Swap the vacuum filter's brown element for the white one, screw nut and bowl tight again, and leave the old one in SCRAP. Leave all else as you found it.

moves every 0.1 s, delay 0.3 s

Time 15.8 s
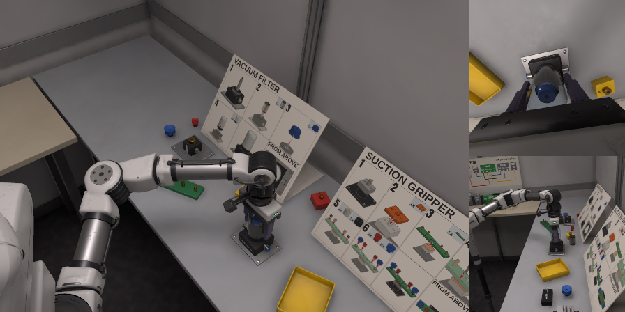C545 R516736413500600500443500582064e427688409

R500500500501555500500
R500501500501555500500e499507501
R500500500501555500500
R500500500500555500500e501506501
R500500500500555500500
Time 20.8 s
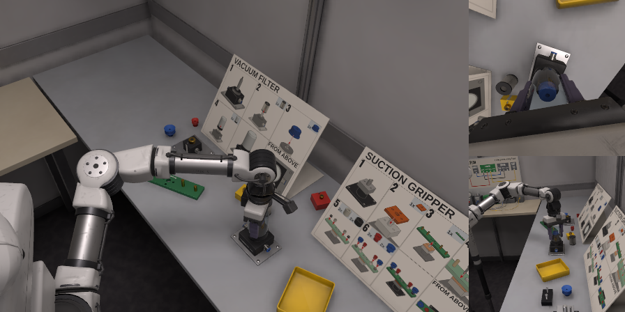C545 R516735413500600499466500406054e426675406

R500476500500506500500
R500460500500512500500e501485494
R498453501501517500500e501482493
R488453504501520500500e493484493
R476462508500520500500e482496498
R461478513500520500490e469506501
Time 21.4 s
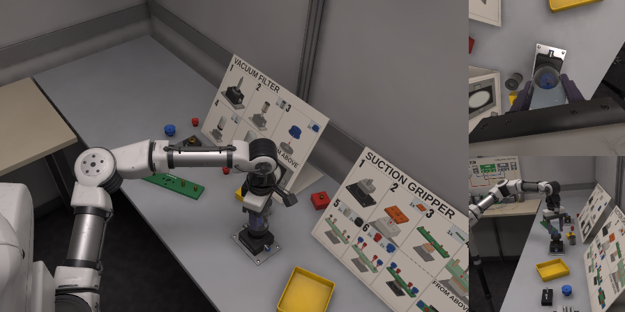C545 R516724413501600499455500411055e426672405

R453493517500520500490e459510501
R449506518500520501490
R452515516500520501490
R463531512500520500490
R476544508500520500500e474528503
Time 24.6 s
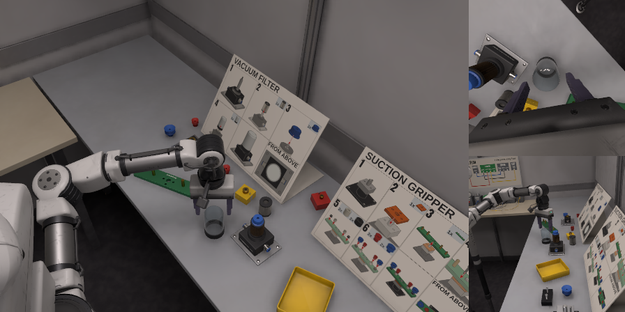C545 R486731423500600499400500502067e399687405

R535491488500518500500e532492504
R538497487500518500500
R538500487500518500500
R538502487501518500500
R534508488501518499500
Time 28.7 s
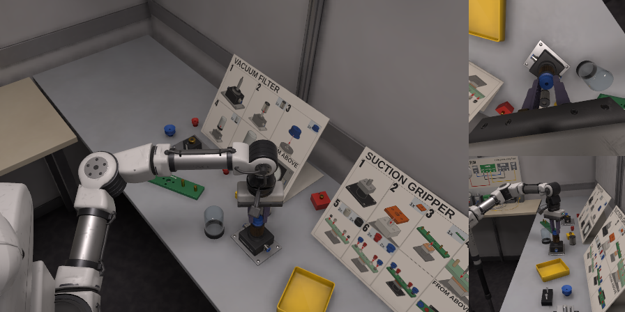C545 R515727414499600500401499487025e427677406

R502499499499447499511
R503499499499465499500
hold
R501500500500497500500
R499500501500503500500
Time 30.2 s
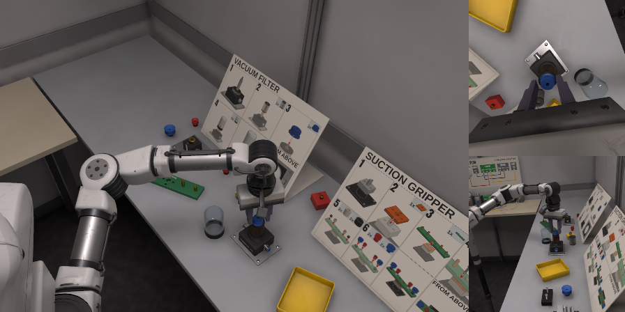C545 R516727413500600500401500488036e427681408

R500500500501559500500e501509502
R500501500500559500500
R500500500500558500500e500500500
R500500500500558500500e499495499
R500499500501558500500e499496499
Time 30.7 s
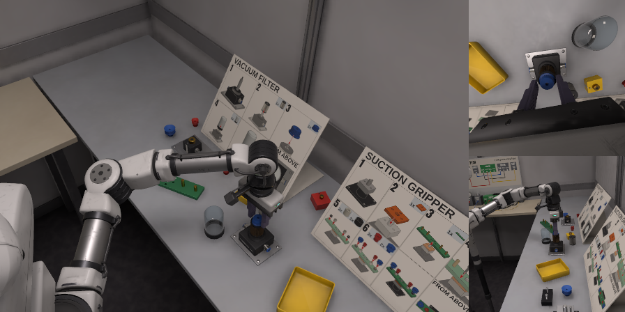C545 R516727413500600500437500578036e428686409

R500500500501559500500
R500501500501559500500e500504501
R500500500500559499500e498494499
R500500500500558499500e498494499
R500500500500558500500
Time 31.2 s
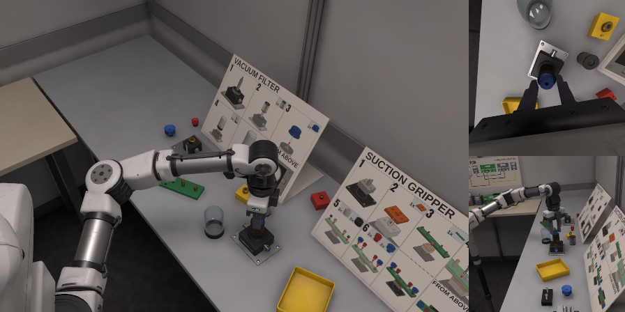C545 R516727413499600500533500594036e428687409

R500500500501559500500e502509502
R500500500501559500500e498496499
R500500500501558499500e496491498
R500499500500558499500
R500500500500559500500e502509502
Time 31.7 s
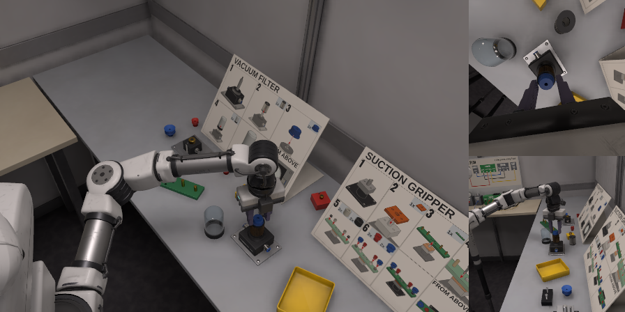C545 R516727413500600500598500521036e428688409

R500500500500559500500
R500500500501558500500e500507501
R500500500501554499500
R500501500500536500500
hold
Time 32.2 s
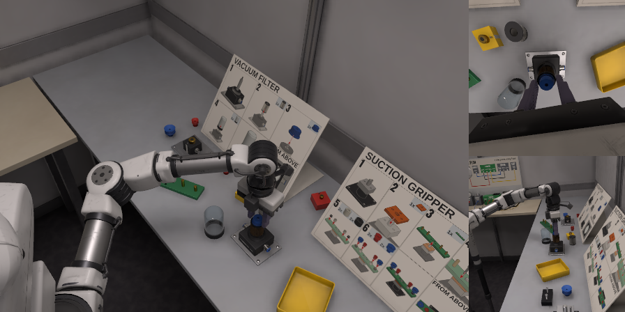C545 R516727413500600500569500428036e428689410

R501500500500503500500
R500499500500500500464
hold
hold
hold
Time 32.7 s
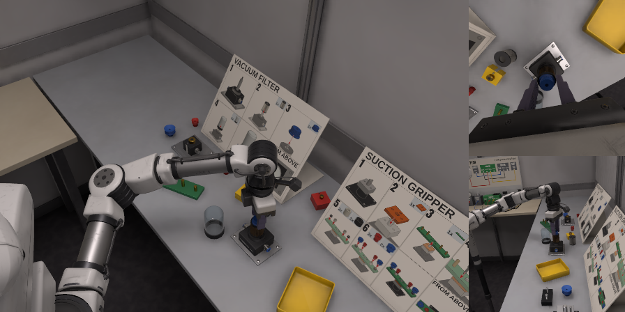C545 R516727413500600500524500403036e429692410

hold
hold
R500500500500496500500
R500500500500478500500e497493499
R500500500500457500500
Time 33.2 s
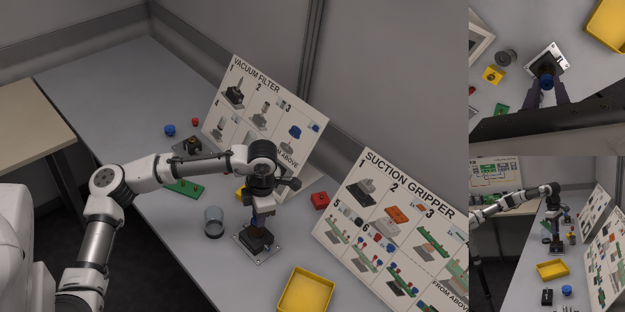C545 R516727413500600500524500403026e429692410

R500500500500444500500e497489498
R500500500500442500500
R500500499499441500500e499490498
R501500499499441500500
R501500499499441500500e499490498
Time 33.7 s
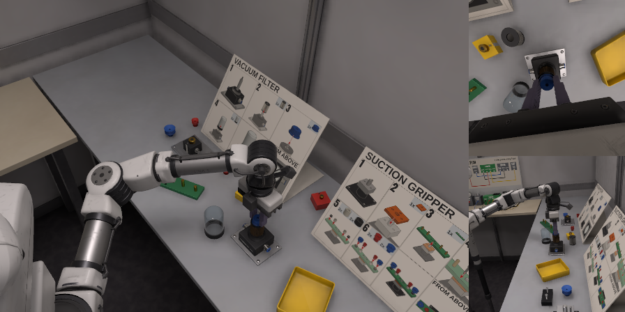C545 R516727413500600500574500433026e428689410

R501500499499442500500e499487497
R501500499499442500500
R501500499499442500500e500488497
R502500499499442500500
R502500499499441500500e501487496
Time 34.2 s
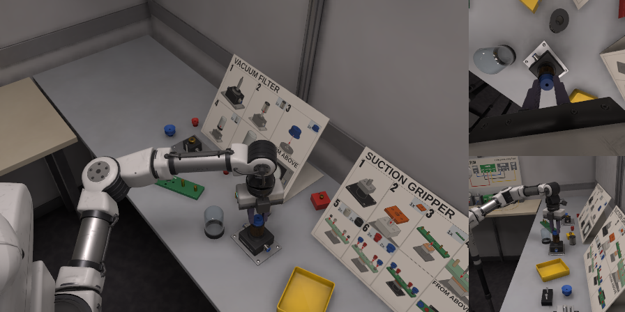C545 R515727413500600501596500528026e427684408

R502500499499441500500
R502500499499441500500e501485495
R502500500499442500500
R502500500499442500500e501498499
R502500500499442500500
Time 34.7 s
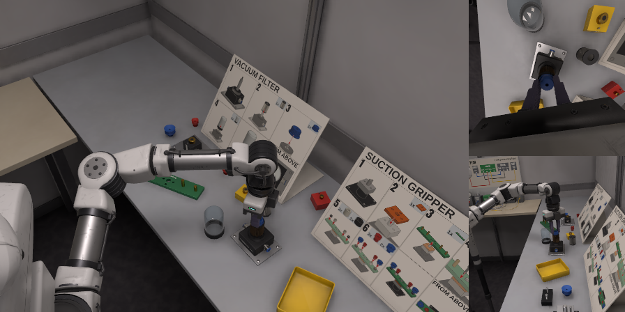C545 R515727413499600501526500596025e427678407

R502500500500441500500
R502500500500441499500e500501501
R502500500500441499500
R502500500500442500500e500503501
R502500500499442500500
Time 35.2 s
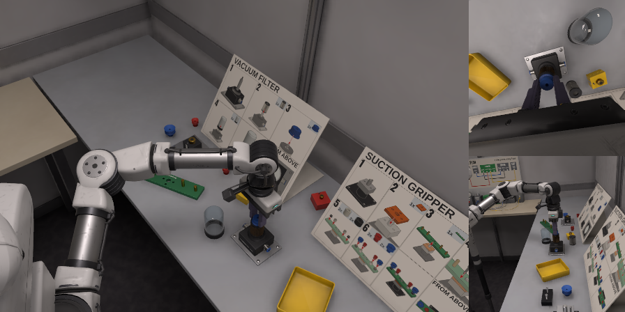C545 R515727413499600500432499573025e427675405

R502500501499441499500
R502500501500441500500e499503501
R501500501500441500500
R501500500500442500500
R501500500500442500500
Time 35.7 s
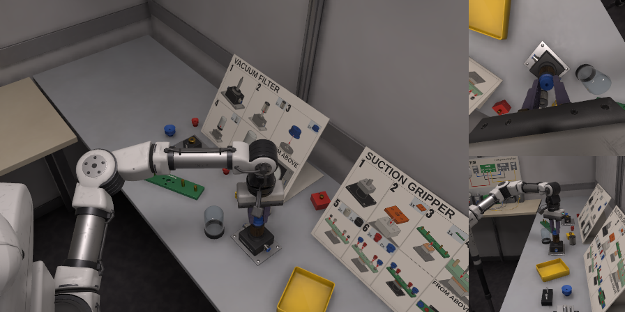C545 R515727413500600499402500480025e426674405

R501500500500445500500e500487495
R501500500500464500500
R501500500500485500500
hold
hold
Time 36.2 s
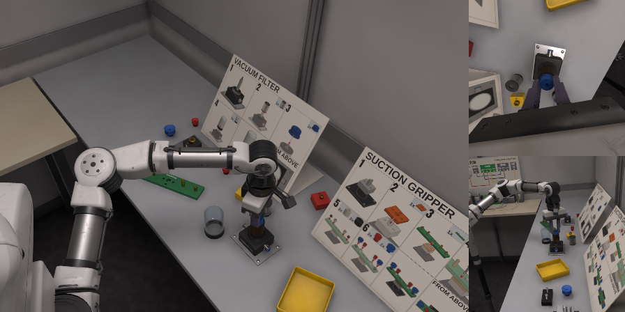C545 R516727413500600500461500408025e426672405

R501500500500500500511
hold
hold
hold
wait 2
R500500500500504500500
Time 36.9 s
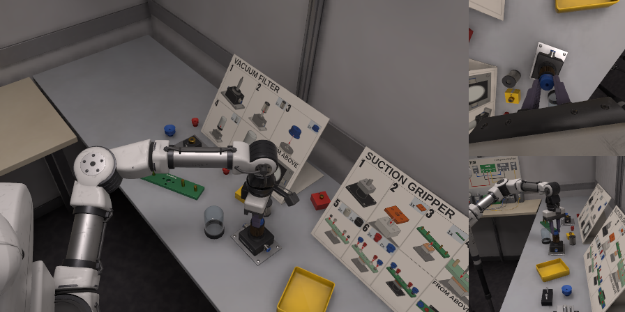C545 R516727413500600500467500406034e426671404

R500500500500523500500
R500500500500544500500e499511504
R500500500500556500500
R499500500500558500500e500514505
R500500500500558500500
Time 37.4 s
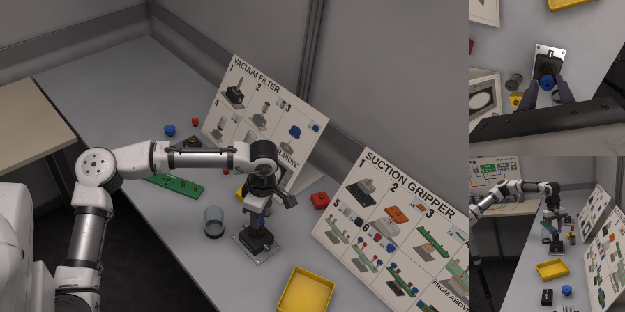C545 R516727413500600500449500414036e427672405

R500500500501558500500e501513504
R500500500500559499500
R499500500500559500500e501511503
R500500500500559500500
R500500500501558500500e502508502
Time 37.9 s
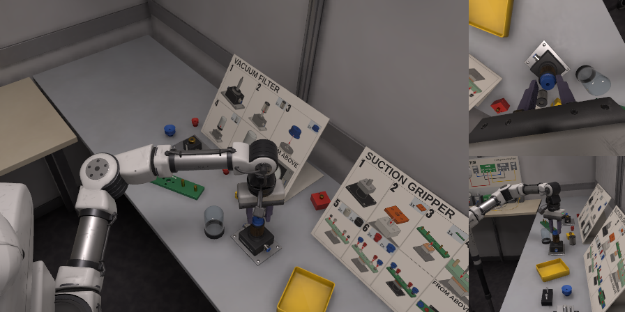C545 R516727413500600500400500497036e427679407

R500501500501558500500
R500500500501558500500e502509502
R500501500500559500500
R500500500500559500500e500500500
R500500500501559499500e498493499
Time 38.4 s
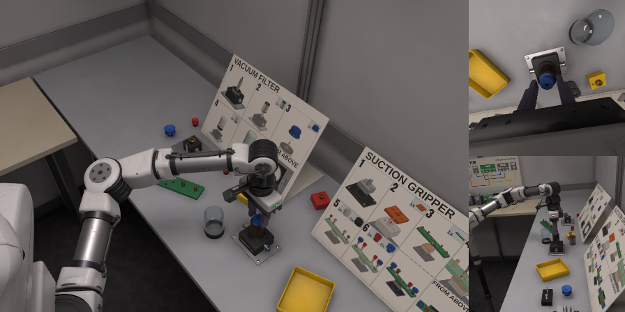C545 R516727413499600500445500584036e428685409

R500499500501558499500
R500500500501558500500e501505501
R500501501500558500500e502505501
R500500500500559500500e498492498
R500500500500559500500
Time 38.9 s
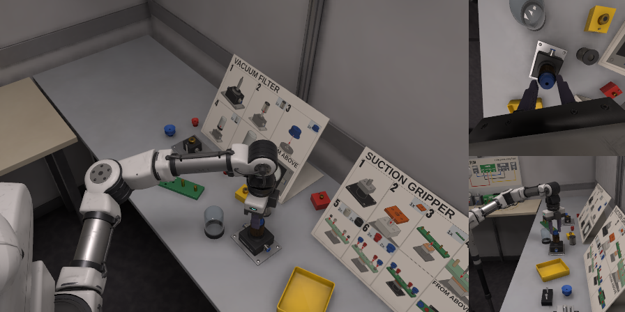C545 R516727413500600500542500591036e428686409

R500500500501559499500e499501500
R501500500501558499500
R500500500501558500500e498496499
R500500500500559500500e499495499
R500500500500559500500
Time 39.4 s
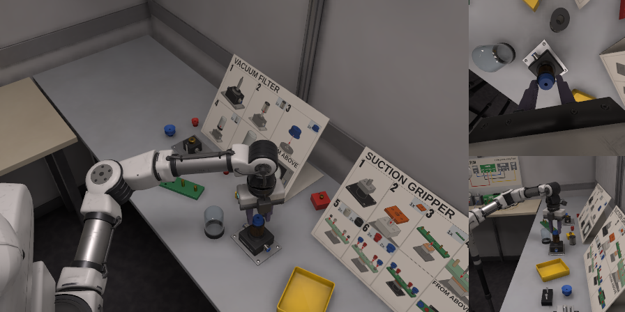C545 R516727413500600500599500511036e428687409

R500500500500558499500e500508502
R500500500501558499500
R500500500501555500500e500506501
R500500500500536500500
R500500500500515500500
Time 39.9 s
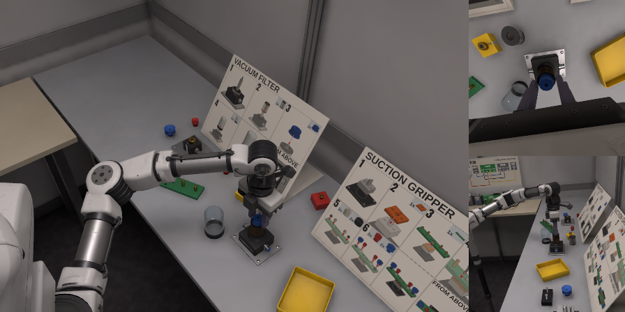C545 R516727413500600500562500422036e428688409

hold
R500500500500500500464
hold
hold
hold
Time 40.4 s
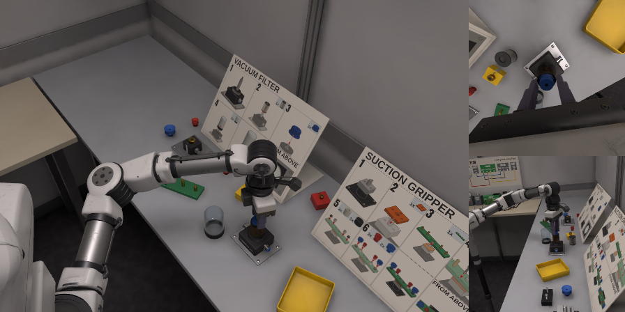C545 R516727413501600500524500403036e428690410

hold
hold
R500500500500496500500
R500500500500477500500
R500500500500457500500e499493499
R500500500499445500500
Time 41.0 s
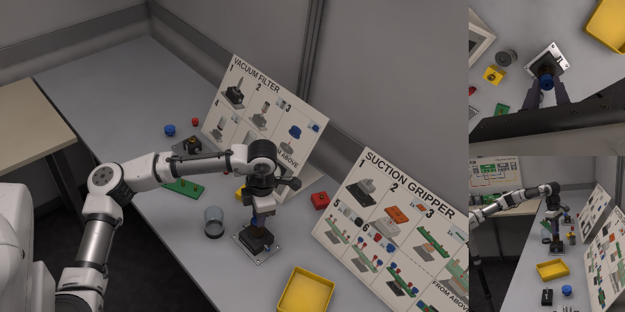C545 R516727413501600500524500403026e428690410

R500500499499442500500e498489498
R500500499499441500500
R500500499499441500500e499488497
R501500499499441500500
R501500499499442500500e501488497
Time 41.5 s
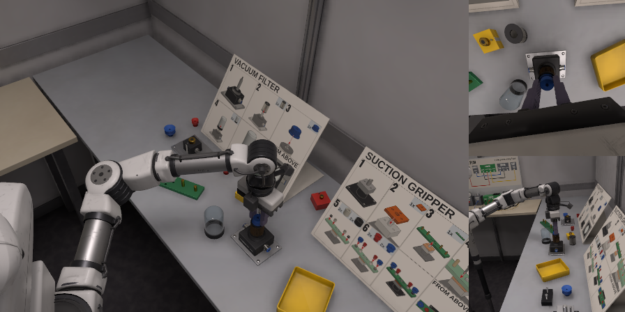C545 R516727414501600501581500441026e428687409

R501500499499442500500e500485496
R501500499499442500500
R502500499499441500500e500487496
R502500499499441500500
R502500499499441500500e501486495
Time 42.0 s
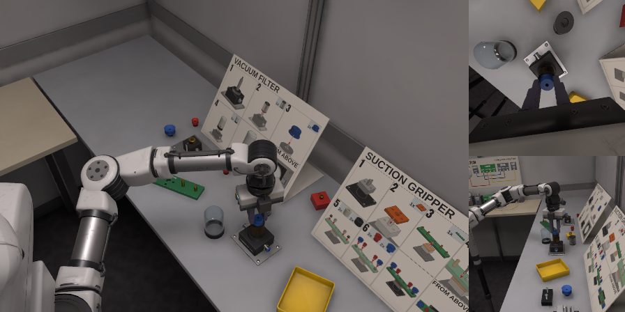C545 R515727414500600501593500538026e427681408

R502500499499442500500
R503500499499442500500e501497499
R503500500499442499500
R503500500500441499500e500503501
R503500500500441499500e500504501
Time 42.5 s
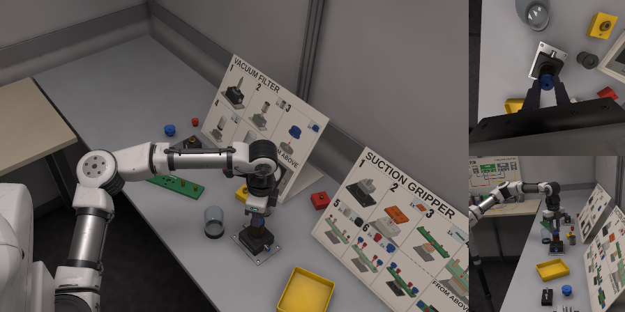C545 R515727413499600500516500599026e427675406

R503500500500441499500
R502500500500442499500e500502501
R502500501499442499500
R502500501499441499500
R502500501500441500500e500500500
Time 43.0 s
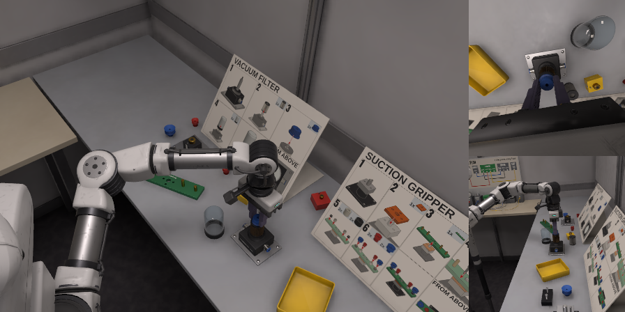C545 R515727413499600500425499566026e427675406

R502500501500441500500
R502500501500442500500e500500500
R501500501500442500500e499503501
R501500501500441500500
R501500501500445500500
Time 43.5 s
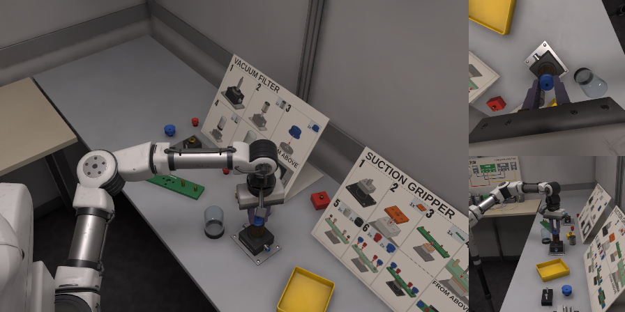C545 R516727413499600499404499471026e427675406

R501500501500464500500
R501500500500485500500
hold
hold
R500500500500500499510
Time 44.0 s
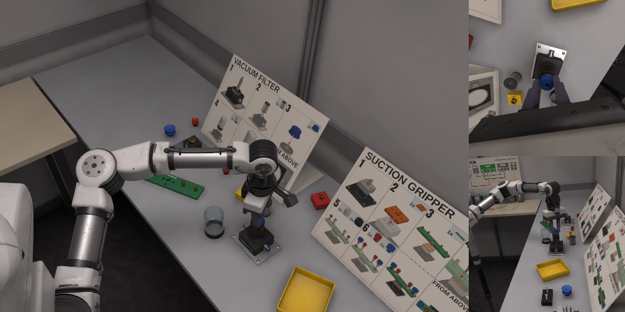C545 R516727413500600500464500407026e427674405

hold
hold
hold
hold
hold
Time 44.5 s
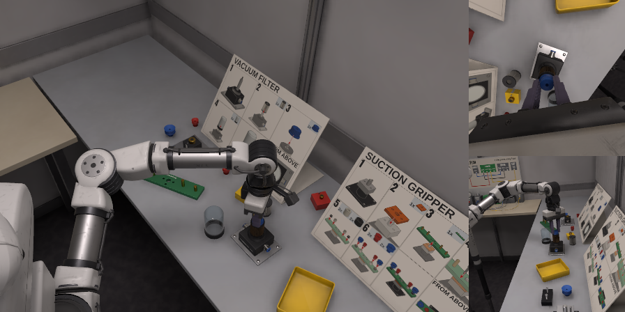C545 R516727413501600500467500406026e426674405

R500500501500504500500
R500500500500523500500e500503501
R500500500500544500500
R500500500500556500500
R500500500501558500500e503514505
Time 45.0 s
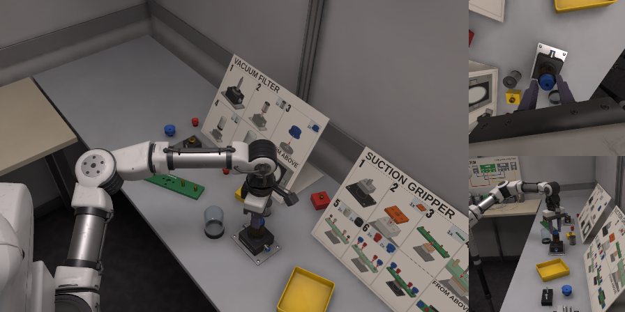C545 R516727413501600500463500407036e426674405

R500500500501558500500
R500500500501559500500e503511503
R500501500500559500500
R500500500501558500500e504511503
R500500499500558500500e502508502
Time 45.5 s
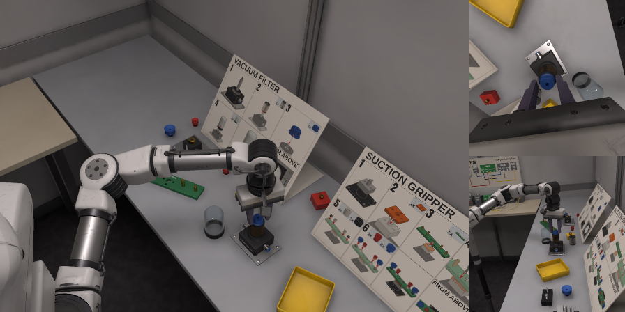C545 R516727413500600500403500477036e427680407

R500500500501559500500
R500501500501559500500
R500500500501559500500e501505501
R500500500500558500500e500494499
R500500500500558500500e499494499
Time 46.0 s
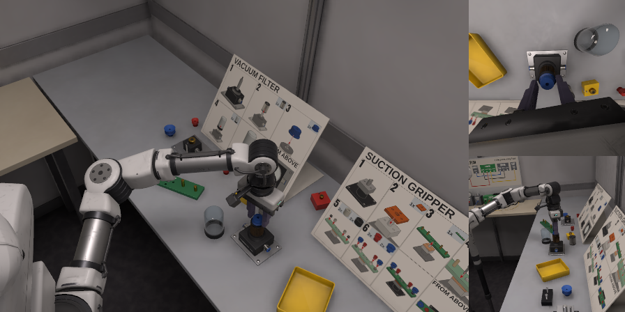C545 R516727413500600500430500571036e428686409

R500500501501558500500
R500500500501559500500e501505501
R500500500500559500500e498493498
R500500500500559500500
R500500501501558499500e500504501
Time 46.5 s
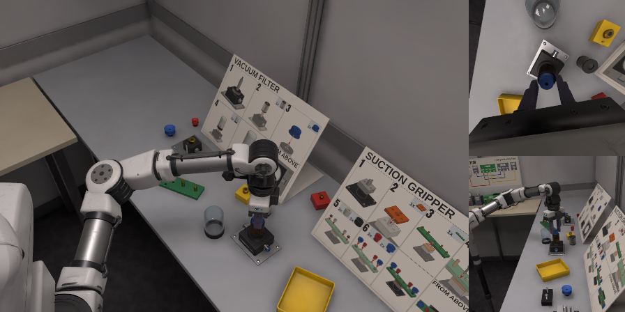C545 R516727413499600500523500597036e428687409

R500500500500558499500e500508502
R500500500501558500500e498495499
R500500500501559500500e499495499
R500500500501559500500e499500500
R500500500500558500500
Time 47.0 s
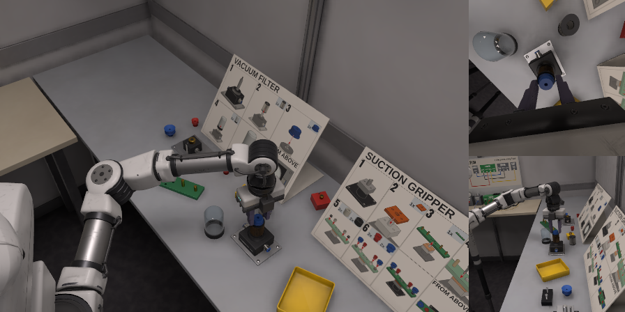C545 R516727413500600500595500531036e428687409

R500500500500558500500e500505501
R500500500500559500500e498495499
R500500500500559499500e498494499
R500500500500555499500
R500500500500536500500
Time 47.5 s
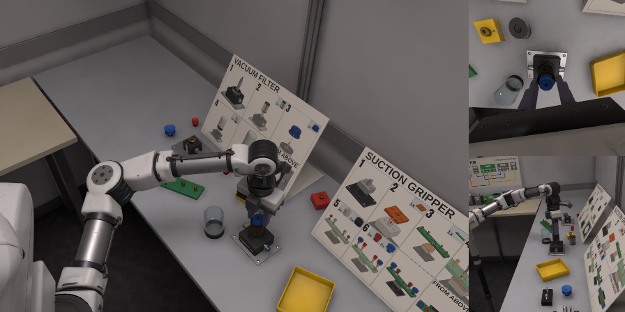C545 R516727413500600500577500436036e428688409

hold
hold
R500500500500500500464
hold
hold
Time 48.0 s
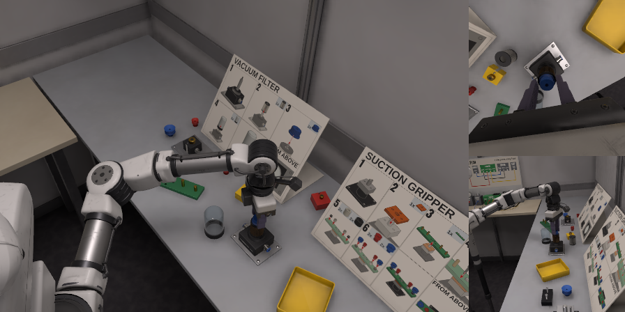C545 R516727413500600500524500403036e428688409

hold
hold
hold
R500500500500496500500
R500500500500477500500e499495499
R500500500500456500500e497490498
